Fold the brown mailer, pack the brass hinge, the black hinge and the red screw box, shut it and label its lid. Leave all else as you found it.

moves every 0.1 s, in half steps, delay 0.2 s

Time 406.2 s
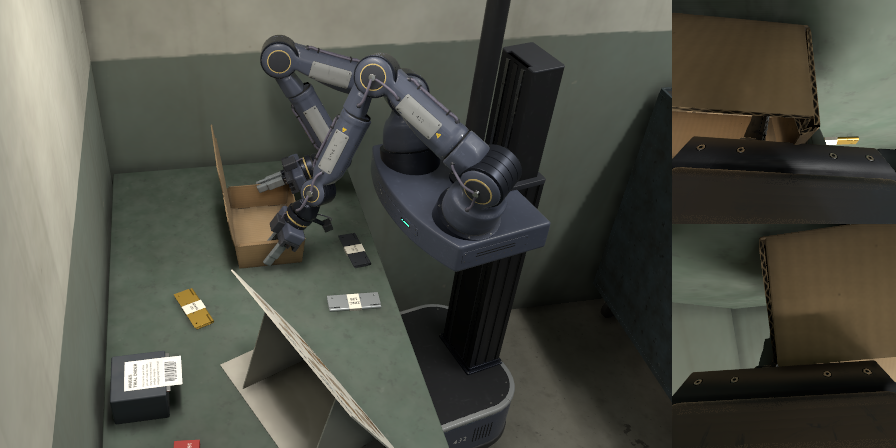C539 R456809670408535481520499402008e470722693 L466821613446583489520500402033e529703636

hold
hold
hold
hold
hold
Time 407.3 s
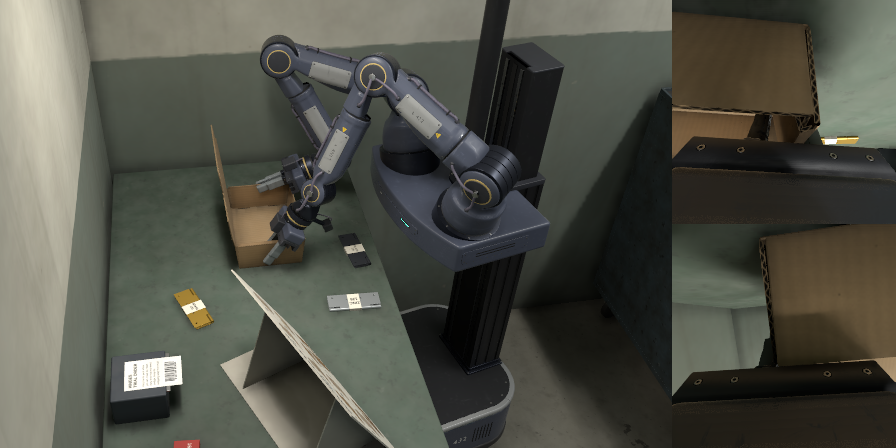C539 R456809670408535481520499402008e470722693 L466821612446583489520500402023e529703637

hold
L502502495
hold
hold
hold
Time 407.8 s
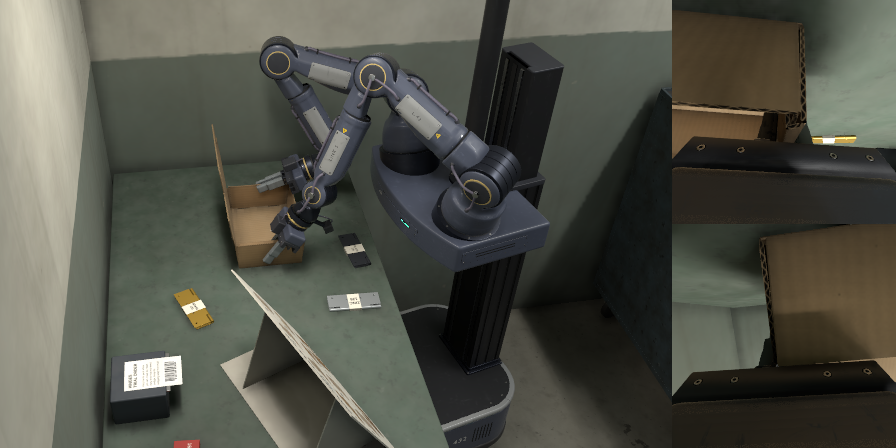C539 R456809670408534481520499402008e470723692 L466821611445583490520501402013e529702636

hold
hold
L501506497
L501512497
L502516495
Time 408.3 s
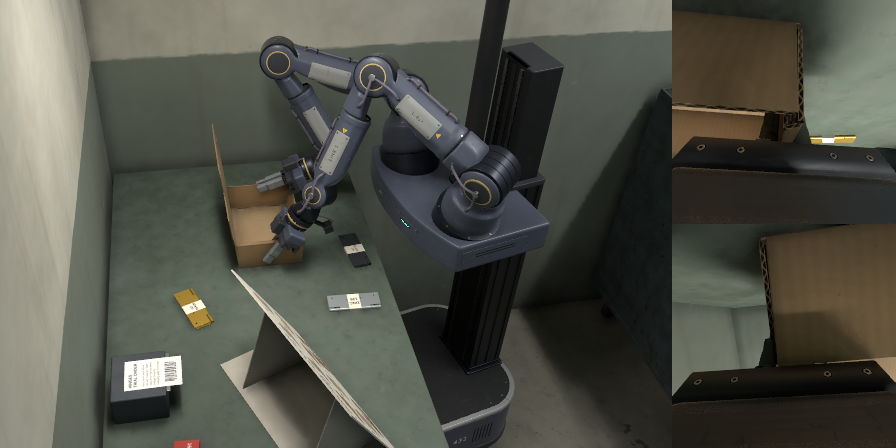C539 R456809670408534481520499402008e470723693 L466821611445583489520500402010e529703636

L502520495
L504522494
L504524494
L504524494
L504524494
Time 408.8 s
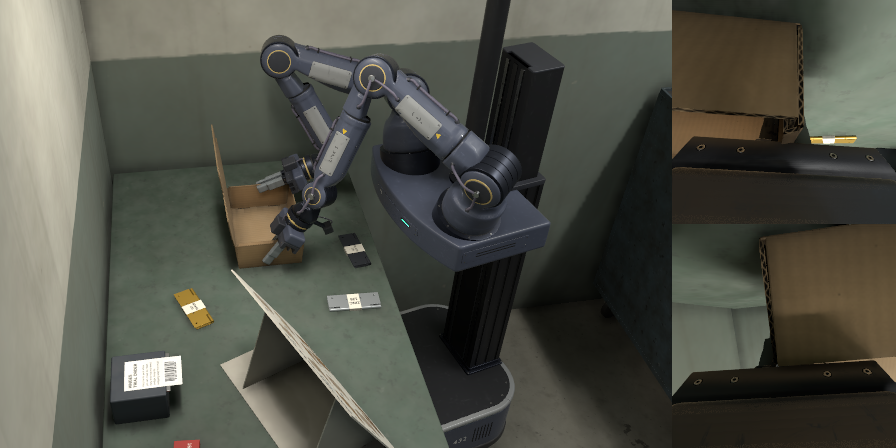C539 R456809670408535481520499402008e470722693 L466821611445583489520501402010e528703636

hold
hold
hold
L504524494497500504495
L504524494497500504495
L502524495497500504495
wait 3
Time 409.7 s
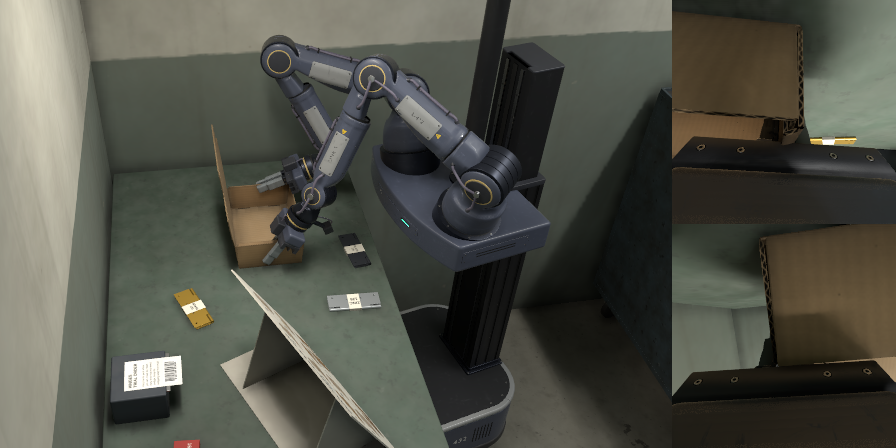C539 R456809670408535481520499402008e470722693 L466822611445583489520500402009e528703635

hold
hold
L502524495498500505508
hold
hold
hold
